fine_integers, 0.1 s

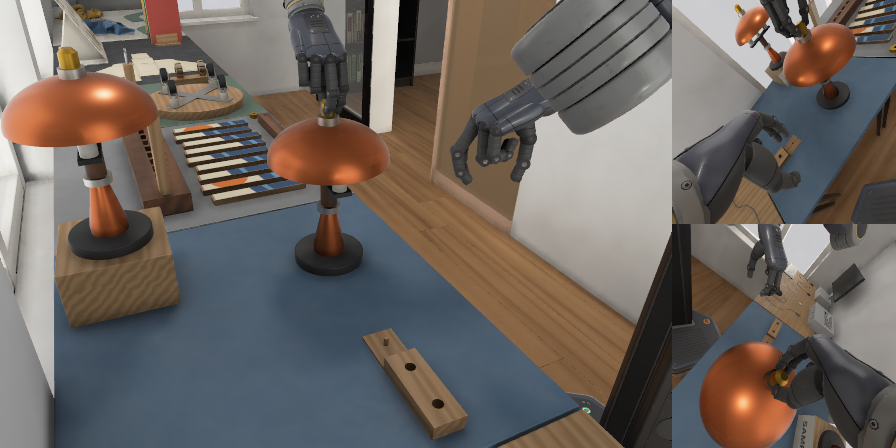R 552 27 1080, 0 0 -100, -54 84 0, 20, tips 15 27 125, 24 63 126, 6 62 126, -10 40 66, -21 39 59. L 294 142 1033, 0 0 -100, -98 -20 -1, 55, tips 15 -12 124, 24 -82 126, 6 -82 126, -10 -40 66, -22 -39 59. Base. Camera 379 851 1348, 16 -85 -51, -98 -19 0
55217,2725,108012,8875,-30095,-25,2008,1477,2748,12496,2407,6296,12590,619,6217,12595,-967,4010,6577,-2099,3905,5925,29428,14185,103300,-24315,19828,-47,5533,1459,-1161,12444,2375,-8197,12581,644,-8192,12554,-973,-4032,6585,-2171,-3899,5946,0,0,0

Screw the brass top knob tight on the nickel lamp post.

55266,2633,107952,8830,-30103,20,273,1627,4508,11990,2252,5536,12338,618,5507,12237,-967,4010,6276,-2099,3905,5725,29485,14217,103285,-24312,19823,-42,5566,1469,-1132,12445,2374,-8215,12582,642,-8207,12556,-973,-4015,6517,-2154,-3898,5956,1,-10,1
